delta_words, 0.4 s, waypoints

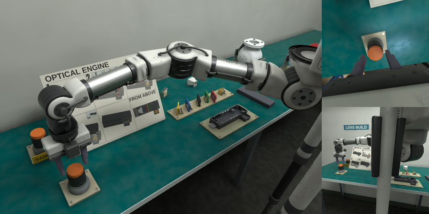R -226 547 435, 0 100 0, 79 0 61, 56. Base. Camera 657, 3 60 80, 100 -5 0

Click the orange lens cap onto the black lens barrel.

R down 11 B500500500
